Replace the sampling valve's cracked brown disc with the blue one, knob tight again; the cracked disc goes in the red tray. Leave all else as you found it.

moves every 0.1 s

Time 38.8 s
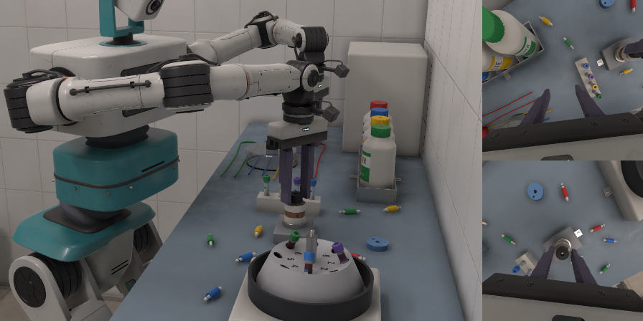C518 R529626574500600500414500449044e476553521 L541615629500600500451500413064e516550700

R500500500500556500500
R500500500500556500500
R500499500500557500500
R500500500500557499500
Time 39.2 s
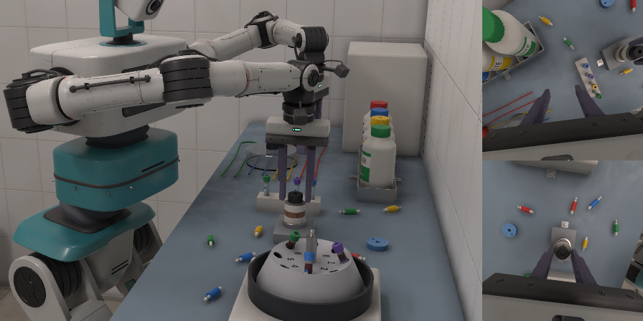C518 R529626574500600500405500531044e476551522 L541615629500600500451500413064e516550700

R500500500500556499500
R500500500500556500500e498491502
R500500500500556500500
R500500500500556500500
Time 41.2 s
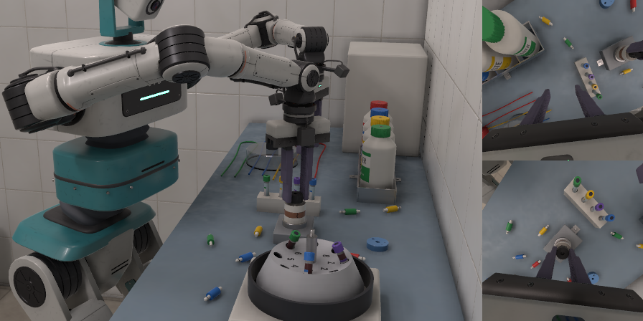C518 R529626574500600500592500539030e474541526 L541615629500600500451500413064e516550700

R500500500500497500490
R500500500500482500490
R500500500500466500500
R499500500500455500500
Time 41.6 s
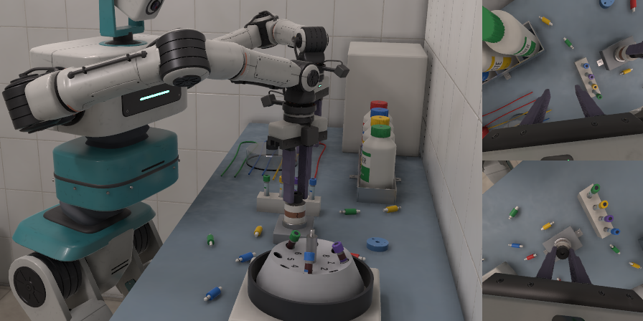C518 R529626574500600500573500569030e474542525 L541615629500600500451500413064e516550700

R499500500500449500500
R499500500500446500500
R499500500500445500500
R499500500500445500500
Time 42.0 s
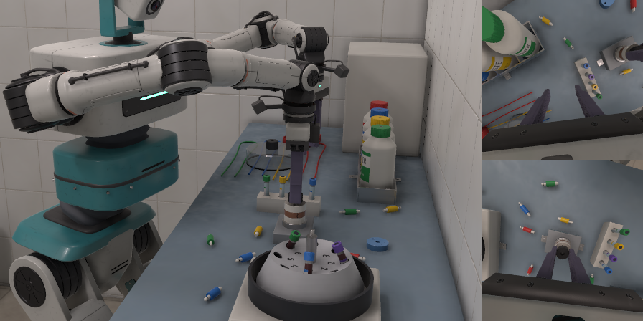C518 R529626574500600500500500600030e475546523 L541615629500600500451500413064e516550700

R499500500500445500500
R499499500500445500500
R499499500500445500500
R499499500500445500500
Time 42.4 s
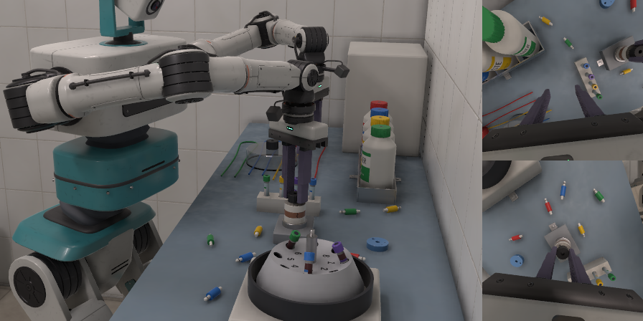C518 R529626574500600500426500568030e476549522 L541615629500600500451500413064e516550700

R499499500500446500500
R499499500500446500500
R500499500500445500500
R500499500500445500500
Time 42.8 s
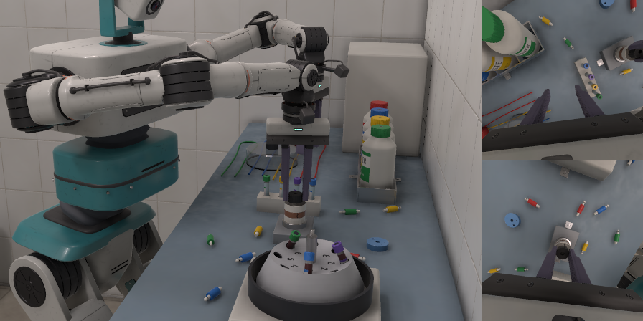C518 R529626574500600500400500502030e476552521 L541615629500600500451500413064e516550700

R500499500500445500500
R500499500500445500500e500502499
R500499500500445500500
R500499500500445500500
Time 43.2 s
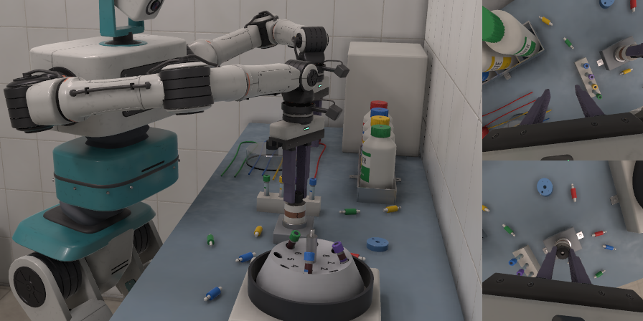C518 R529626574500600500439500421030e476554520 L541615629500600500451500413064e516550700

R500499500500446500500
R500499500500446500500
R500498500500446500500
R500497500500451500500
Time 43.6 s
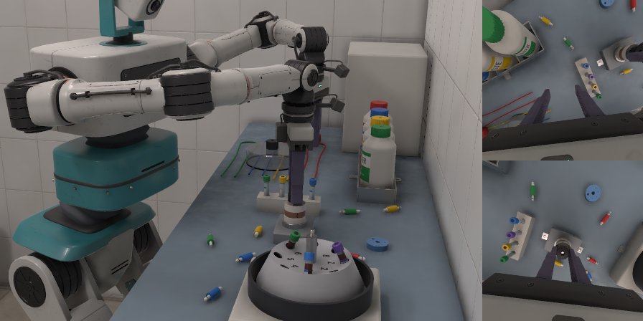C518 R529626574500600500514500401030e476556520 L541615629500600500451500413064e516550700

R500497500500459500500
R500496500500476500500
R500498500500491500500
hold
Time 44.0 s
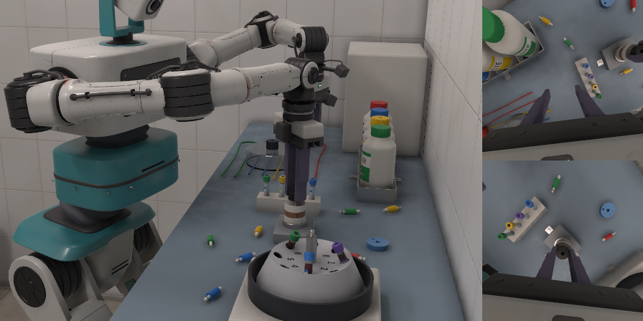C518 R529625574500600500543500410030e476557520 L541615629500600500451500413064e516550700

hold
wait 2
R499494500
R497489501
R483491504
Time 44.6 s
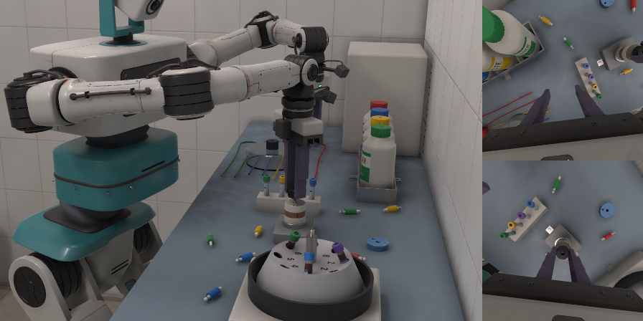C518 R529622574500600501543500410030e476556520 L541615629500600500451500413064e516550700

R466497508
R455500510
R449501512e493492485
R448508513
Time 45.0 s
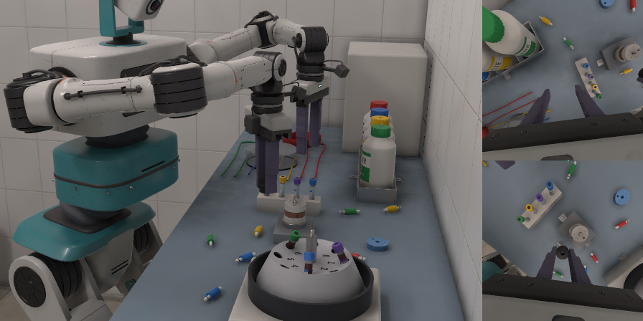C518 R511622578501600500543500410030e473553513 L541615629500600500451500413064e516550700

R452517512
R462527509
R474534506
R485534504
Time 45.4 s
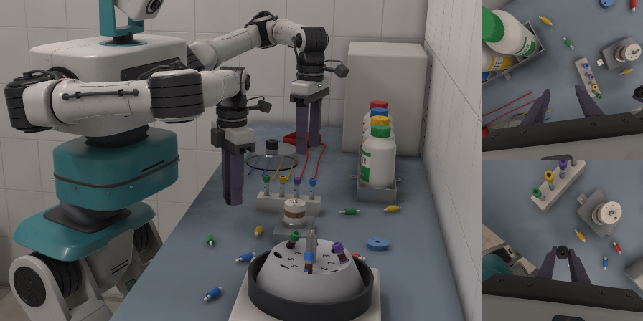C518 R494633583500600500543500410030e473556511 L541615629500600500451500413064e516550700

R493530502
R497523501
R499517500
R500514500
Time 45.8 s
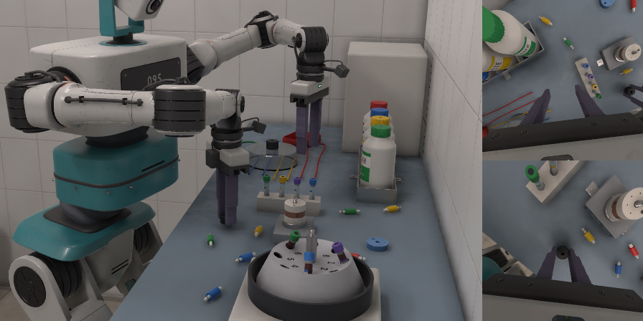C518 R492643583500600501543500410030e474562511 L541615629500600500451500413064e516550700

R501511500
R500506500
hold
hold
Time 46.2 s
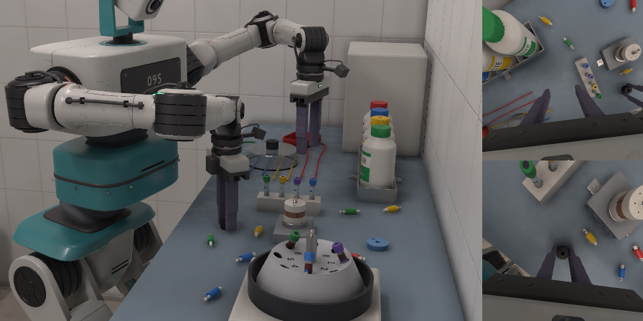C518 R492646583500600500543500410030e474563512 L541615629500600500451500413064e516550700

R500501500500500500534
hold
hold
hold
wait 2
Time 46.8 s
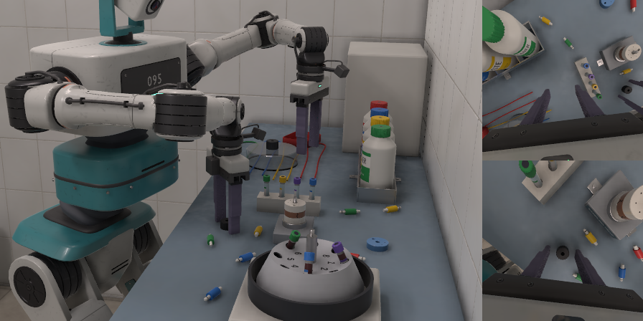C518 R492647583500600500543500410064e474564512 L541615629500600500451500413064e516550700

hold
hold
R500493499
R500481499
R502469500500501500500
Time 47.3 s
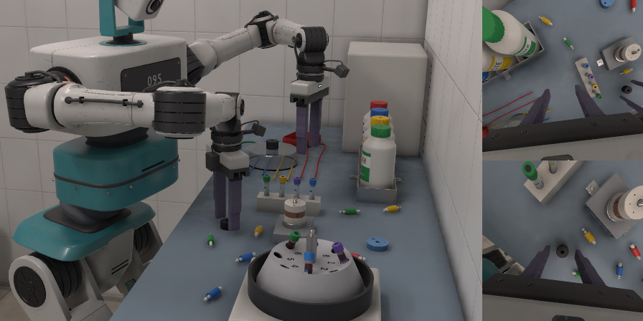C518 R492643583500600501543500410064e474562511 L541615629500600500451500413064e516550700

R505461499
R514458497500502501500
R526461494500503501500
R537470491499504500500
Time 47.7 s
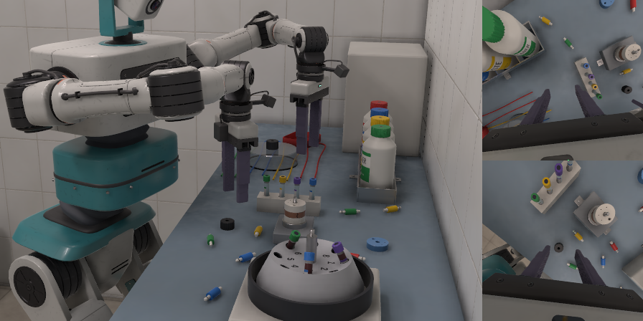C518 R499625582500600501541501409064e473554511 L541615629500600500451500413064e516550700

R545483489499504500500
R549493489500503500500
R549499488500503500500
R544504489500503499500
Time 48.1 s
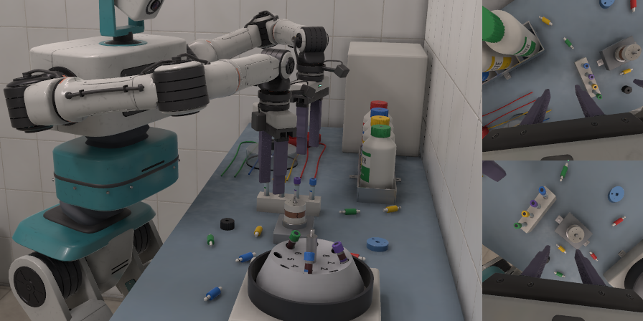C518 R519620576499600500536501407064e475553516 L541615629500600500451500413064e516550700

R535509491
R522514495
R510519498
R502519499
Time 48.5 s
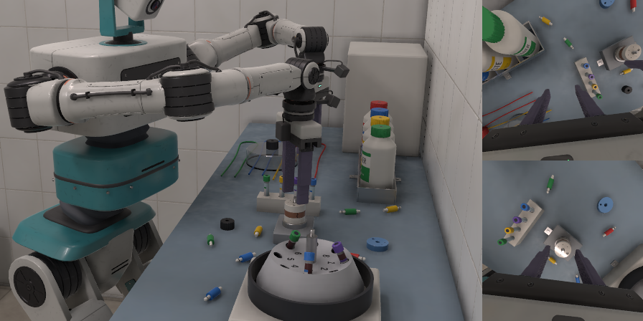C518 R529626574499600500534501406064e477557520 L541615629500600500451500413064e516550700

R500515500
R500510500
hold
hold
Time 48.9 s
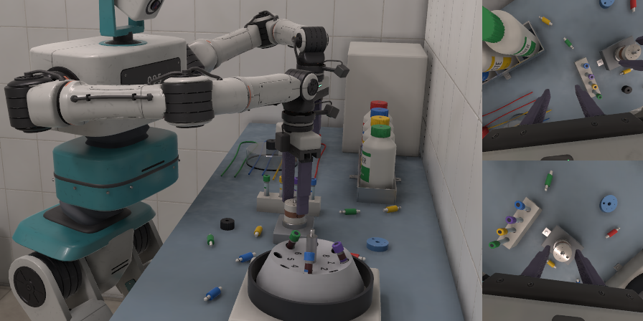C518 R529631574500600500534500406064e477560520 L541615629500600500451500413064e516550700

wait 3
R500500500500500500460
R500500500500500500460
R500500500500500500460
hold
R500500500500500500460
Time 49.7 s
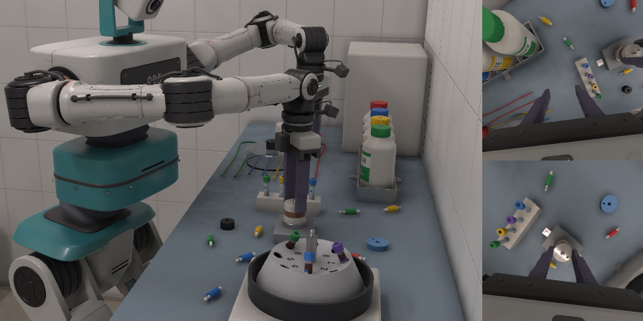C518 R529631574500600500534500406045e477560520 L541615629500600500451500413064e516550700

R500500500500500500490
R500497500500500500490
R500491500500500500490
R500484500
